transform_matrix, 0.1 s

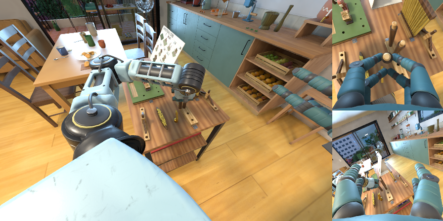R 440 4 386, 58 81 -7, 73 -56 -38, 112, tips 19 -66 131, 19 66 131, -19 66 131, -19 -66 131. L 425 318 160, 36 42 -84, 77 -64 1, 14, tips 18 15 130, 19 -15 131, -19 -7 128, -19 7 128. Base. Head 49 50. Camera 104 59 540, 42 49 -77, 76 -65 0
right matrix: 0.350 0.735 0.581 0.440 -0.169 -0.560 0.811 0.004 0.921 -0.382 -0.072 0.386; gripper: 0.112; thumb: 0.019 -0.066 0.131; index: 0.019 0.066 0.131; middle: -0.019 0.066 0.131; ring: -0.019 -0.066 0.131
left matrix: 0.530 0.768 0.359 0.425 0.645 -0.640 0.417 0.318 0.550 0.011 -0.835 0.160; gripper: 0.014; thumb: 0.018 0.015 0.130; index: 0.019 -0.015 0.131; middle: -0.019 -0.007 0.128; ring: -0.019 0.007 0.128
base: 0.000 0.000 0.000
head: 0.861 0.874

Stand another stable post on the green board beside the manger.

right matrix: 0.349 0.735 0.582 0.439 -0.170 -0.561 0.810 0.005 0.922 -0.381 -0.071 0.386
left matrix: 0.420 0.863 0.280 0.405 0.728 -0.505 0.464 0.374 0.542 0.009 -0.840 0.161; gripper: 0.000; thumb: 0.018 0.008 0.129; index: 0.019 -0.003 0.126; middle: -0.019 -0.003 0.126; ring: -0.019 0.003 0.126
